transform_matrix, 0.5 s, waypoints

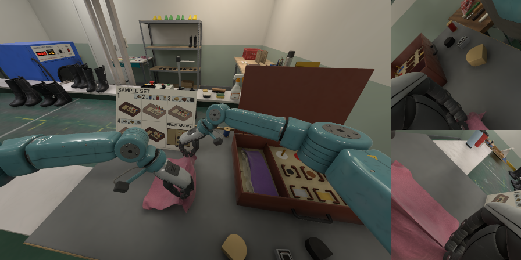R 542 25 72, 0 -1 -100, 12 99 -1, 0, tips 16 42 122, 21 57 125, 5 56 124. L 369 50 74, 1 0 -100, 11 99 0, 0, tips 16 -42 122, 21 -56 125, 4 -53 123. Base. Head 0 37. Camera 161 0 490, 80 0 -60, 0 -100 0
right matrix: -0.993 0.121 -0.002 0.542 0.121 0.993 -0.009 0.025 0.001 -0.009 -1.000 0.072; gripper: 0.000; thumb: 0.016 0.042 0.122; index: 0.021 0.057 0.125; middle: 0.005 0.056 0.124
left matrix: -0.994 0.107 0.005 0.369 0.107 0.994 0.003 0.050 -0.005 0.004 -1.000 0.074; gripper: 0.000; thumb: 0.016 -0.042 0.122; index: 0.021 -0.056 0.125; middle: 0.004 -0.053 0.123
base: 0.000 0.000 0.000
head: 0.001 0.649

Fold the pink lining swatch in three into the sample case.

right matrix: -0.992 0.123 -0.005 0.543 0.123 0.992 -0.010 0.024 0.004 -0.011 -1.000 0.076; thumb: 0.016 0.048 0.120; index: 0.021 0.049 0.122; middle: 0.005 0.054 0.123
left matrix: -0.994 0.107 0.004 0.369 0.107 0.994 0.003 0.050 -0.004 0.003 -1.000 0.078; thumb: 0.017 -0.049 0.120; index: 0.020 -0.047 0.122
head: 0.003 0.648
